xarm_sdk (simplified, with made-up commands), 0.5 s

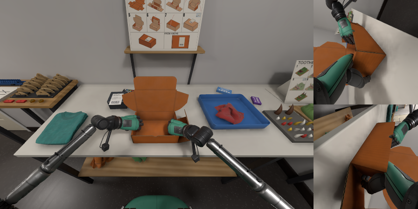R 477 -107 19, 72 -18 -67, 15 98 -11, 2, tips 14 33 123, 21 49 124, 5 51 124, -13 52 121, -28 50 110. L 479 122 20, 55 -3 -84, 0 100 -4, 9, tips 15 -35 123, 21 -58 125, 4 -59 125, -13 -59 121, -27 -59 110. Base. Head 0 38. Camera 124 0 535, 73 0 -69, 0 -100 0
right.set_servo_cartesian([477.0, -107.3, 19.2, -170.8, 47.4, 178.0])
right.set_gripper_position(19)
right.move_thumb(14.3, 32.9, 122.6)
right.move_index(21.0, 49.1, 123.6)
right.move_middle(4.8, 51.1, 124.0)
right.move_ring(-12.6, 52.0, 121.4)
right.move_little(-27.9, 50.1, 109.6)
left.set_servo_cartesian([479.1, 122.3, 20.2, -177.5, 33.1, -178.8])
left.set_gripper_position(80)
left.move_thumb(15.2, -34.6, 123.5)
left.move_index(21.1, -58.3, 125.0)
left.move_middle(3.7, -59.0, 124.9)
left.move_ring(-12.5, -59.3, 121.4)
left.move_little(-27.5, -58.8, 109.5)
base.move(0.0, 0.0, 0.0)
head.move(0.0, 38.2)

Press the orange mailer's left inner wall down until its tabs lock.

right.set_servo_cartesian([476.3, -113.0, 64.4, -172.1, 30.5, 178.1])
right.set_gripper_position(224)
right.move_thumb(15.1, 21.7, 124.6)
right.move_index(21.0, 65.2, 125.6)
right.move_middle(4.7, 64.8, 125.1)
right.move_ring(-12.7, 65.9, 121.4)
right.move_little(-27.8, 65.2, 109.5)
left.set_servo_cartesian([480.3, 123.3, 14.9, -178.0, 33.8, -179.0])
left.set_gripper_position(100)
left.move_thumb(15.4, -34.0, 124.0)
left.move_index(21.1, -60.4, 125.0)
left.move_middle(3.7, -60.1, 124.9)
left.move_ring(-12.5, -60.3, 121.4)
left.move_little(-27.4, -63.1, 109.5)
head.move(0.0, 38.1)
